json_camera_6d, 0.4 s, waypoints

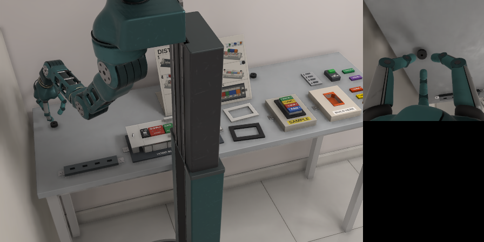R -517 -29 1764, 2 77 64, 88 29 -38, 39, tips 0 -28 152, 24 14 153, -24 14 153. Base. Camera 1159, -2 -77 -64
{"arm": {"position": [-0.517, -0.029, 1.764], "rotation": [0.481, -0.566, 0.670, 0.876, 0.292, -0.383], "gripper": 0.039, "thumb": [0.000, -0.028, 0.152], "index": [0.024, 0.014, 0.153], "middle": [-0.024, 0.014, 0.153]}, "base": [0.000, 0.000, 0.000]}

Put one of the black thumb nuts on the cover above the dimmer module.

{"arm": {"position": [-0.521, 0.010, 1.792], "rotation": [0.481, -0.566, 0.669, 0.877, 0.294, -0.381], "gripper": 0.039, "thumb": [0.000, -0.028, 0.152], "index": [0.024, 0.014, 0.153], "middle": [-0.024, 0.014, 0.153]}, "base": [0.000, 0.000, 0.000]}
